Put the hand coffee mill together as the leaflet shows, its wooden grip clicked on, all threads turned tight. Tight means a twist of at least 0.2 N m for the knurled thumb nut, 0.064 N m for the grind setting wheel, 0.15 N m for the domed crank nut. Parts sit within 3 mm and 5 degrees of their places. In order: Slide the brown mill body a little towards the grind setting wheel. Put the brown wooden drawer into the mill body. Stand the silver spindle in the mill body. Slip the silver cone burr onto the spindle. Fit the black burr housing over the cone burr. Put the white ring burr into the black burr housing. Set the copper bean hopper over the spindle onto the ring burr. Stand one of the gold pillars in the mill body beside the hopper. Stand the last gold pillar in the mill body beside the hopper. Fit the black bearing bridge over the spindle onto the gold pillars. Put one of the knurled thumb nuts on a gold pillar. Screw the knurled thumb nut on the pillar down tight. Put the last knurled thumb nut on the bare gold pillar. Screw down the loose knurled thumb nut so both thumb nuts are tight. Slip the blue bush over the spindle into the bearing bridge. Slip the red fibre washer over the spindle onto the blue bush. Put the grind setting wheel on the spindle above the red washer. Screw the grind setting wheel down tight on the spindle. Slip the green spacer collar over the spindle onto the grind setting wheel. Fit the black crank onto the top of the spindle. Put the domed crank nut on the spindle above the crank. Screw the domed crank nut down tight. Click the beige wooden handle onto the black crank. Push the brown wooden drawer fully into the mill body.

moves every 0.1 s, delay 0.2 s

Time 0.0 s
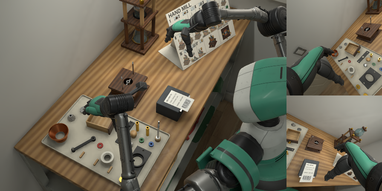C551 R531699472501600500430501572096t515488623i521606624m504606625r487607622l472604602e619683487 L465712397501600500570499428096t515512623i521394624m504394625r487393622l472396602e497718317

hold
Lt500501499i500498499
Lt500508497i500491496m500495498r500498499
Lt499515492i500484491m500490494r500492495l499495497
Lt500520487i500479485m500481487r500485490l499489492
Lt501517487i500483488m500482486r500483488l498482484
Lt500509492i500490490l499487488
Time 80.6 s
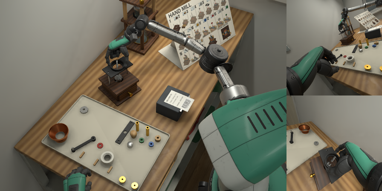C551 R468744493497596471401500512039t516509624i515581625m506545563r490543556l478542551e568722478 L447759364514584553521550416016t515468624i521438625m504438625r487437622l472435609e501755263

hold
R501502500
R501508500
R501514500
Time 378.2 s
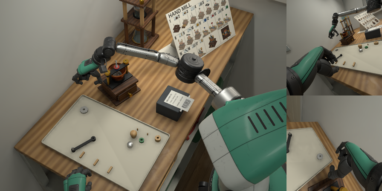C551 R434755466501600497400500497030t516516607i516578608m506544574r491540566l479539560e538725463 L447759364514584553521550416016t515468624i521438625m504438625r487437622l472435609e501755263

R490539492500500501500e495514495
R496529497
R499518499
R500509500
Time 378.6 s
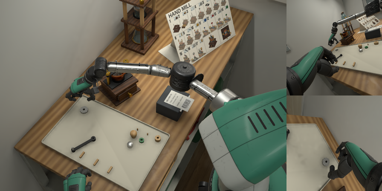C551 R428773461500600500400500496030t516516607i516578608m506544574r491540566l479539560e535731460 L447759364514584553521550416016t515468624i521438625m504438625r487437622l472435609e501755263

R501503500
hold
hold
hold
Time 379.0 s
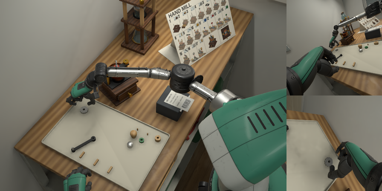C551 R428776461500600500400500496030t516516607i516578608m506544574r491540566l479539560e535732460 L447759364514584553521550416016t515468624i521438625m504438625r487437622l472435609e501755263

R501507500
R501515500
R501522501
R500522501
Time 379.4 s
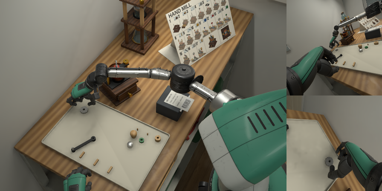C551 R428781461500600500400500496030t516516607i516578608m506544574r491540566l479539560e536733460 L447759364514584553521550416016t515468624i521438625m504438625r487437622l472435609e501755263

R500517500
R500508499
hold
hold
